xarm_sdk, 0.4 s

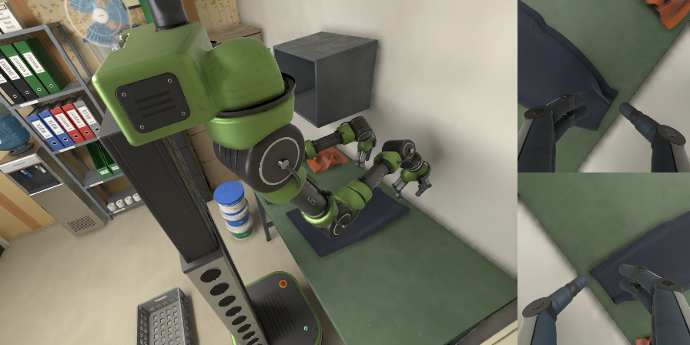R 665 -126 197, 5 0 -100, -90 44 -5, 44, tips 0 -31 146, 12 30 147, -12 30 147. L 668 119 197, 5 0 -100, 91 41 5, 43, tips 0 31 145, 12 -30 146, -12 -30 146. Base. Camera -7 -545 935, 19 75 -63, 91 -38 -18
right.set_servo_cartesian([664.7, -126.3, 197.1, -177.4, 1.0, -116.1])
right.set_gripper_position(296)
right.move_thumb(0.0, -31.2, 145.7)
right.move_index(11.5, 29.7, 146.8)
right.move_middle(-11.5, 29.9, 146.8)
left.set_servo_cartesian([668.4, 119.4, 197.0, 177.4, 1.2, 114.5])
left.set_gripper_position(292)
left.move_thumb(0.0, 30.8, 145.2)
left.move_index(11.5, -29.9, 146.4)
left.move_middle(-11.5, -29.6, 146.4)
base.move(0.0, 0.0, 0.0)

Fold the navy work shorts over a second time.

right.set_servo_cartesian([697.2, -91.7, 196.2, -179.9, 0.0, -97.5])
right.set_gripper_position(299)
right.move_thumb(0.0, -31.5, 146.0)
right.move_index(11.5, 30.0, 147.0)
right.move_middle(-11.5, 30.2, 147.0)
left.set_servo_cartesian([694.1, 80.9, 195.8, 179.9, 0.3, 96.1])
left.set_gripper_position(296)
left.move_thumb(0.0, 31.7, 145.2)
left.move_index(11.5, -30.4, 146.5)
left.move_middle(-11.5, -29.6, 146.5)
base.move(-0.1, 0.0, 0.0)
